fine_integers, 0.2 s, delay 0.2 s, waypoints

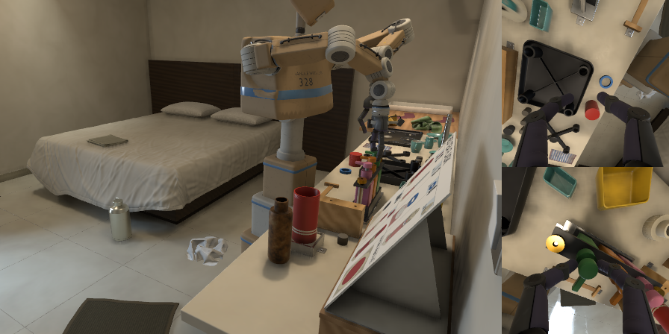R 401 -28 173, 5 -6 -100, 63 -77 8, 29, tips 0 -20 144, 0 25 147. L 286 184 213, -1 0 -100, -83 -56 0, 35, tips 0 26 146, 0 -26 146. Base. Camera 858 -1225 544, -63 70 -33, 74 67 1
40089,-2807,17305,28852,10305,464,2858,0,-1987,14423,0,2531,14701,28642,18401,21342,27762,-14641,-67,3537,0,2635,14567,0,-2562,14635,0,0,0

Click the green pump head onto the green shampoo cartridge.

40371,-2822,17505,28877,10330,454,4335,0,-3087,14623,0,3031,14701,28613,18408,21306,27777,-14651,-82,3518,0,2638,14554,0,-2547,14643,11,59,-2
